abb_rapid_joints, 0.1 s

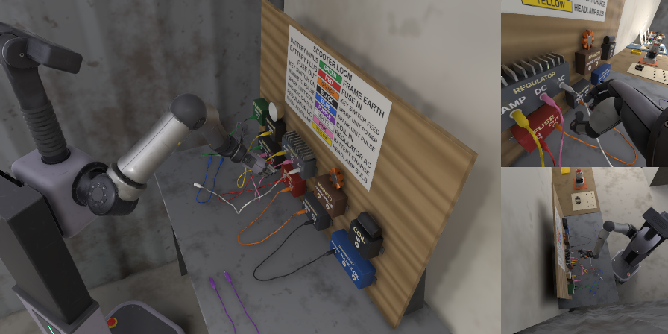R joints 138 22 7 108 73 64 18, 539 -348 209, 67 -26 -70, -35 -93 2, 12, tips 14 22 90, 14 57 91, 5 36 63, -8 34 56. Torso joints 799. Base. Camera -340 -833 1062, 64 41 -65, 54 -84 0
MoveAbsJ [137.8,22.5,7.0,107.5,72.8,63.7,17.8], vmax, fine, tool0;
g_MoveTo 11.7;
Set_thumb [14.5,22.3,90.1];
Set_index [14.3,57.0,91.4];
Set_middle [4.9,36.1,62.9];
Set_ring [-8.3,34.2,56.2];
Set_torso [799.1];
Set_base [0.0,0.0,0.0];

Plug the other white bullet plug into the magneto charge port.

MoveAbsJ [141.6,22.4,5.9,121.2,54.4,57.7,22.1], vmax, fine, tool0;
g_MoveTo 12.2;
Set_thumb [14.3,21.7,90.4];
Set_index [13.7,57.0,91.4];
Set_middle [4.8,36.3,62.0];
Set_ring [-8.3,34.2,56.4];
